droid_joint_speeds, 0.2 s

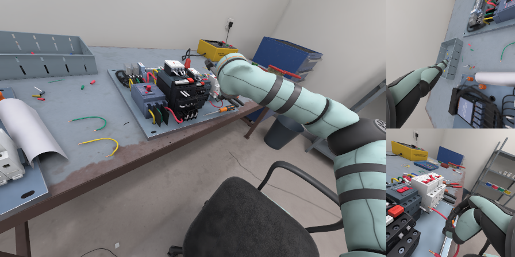R joints 112 85 -69 102 94 -121 169, 697 -387 69, 44 -1 -90, 16 -98 9, 0, tips 15 34 90, 16 44 92, 5 38 52. L joints 138 63 -65 79 121 -126 72, 682 204 232, -4 27 -96, -98 16 9, 25, tips 47 -87 63, 22 -121 81, 3 -129 86. Torso joints 12. Base. Head -28 15. Camera 347 -45 315, 61 -45 -65, -41 -88 24

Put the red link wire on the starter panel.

[-0.08, -0.24, -0.01, -0.32, -0.21, 0.14, -0.07, 1.00, 0.000, 0.000, 0.000, 0.000, 0.000, 0.000, 0.000, 0.000, 0.000, 0.00, 0.00, 0.00, 0.00, 0.00, 0.00, 0.00, 0.69, 0.000, 0.000, 0.000, 0.000, 0.000, 0.000, 0.000, 0.000, 0.000, 0.000, 0.000, 0.000, 0.00, 0.00, 0.00]
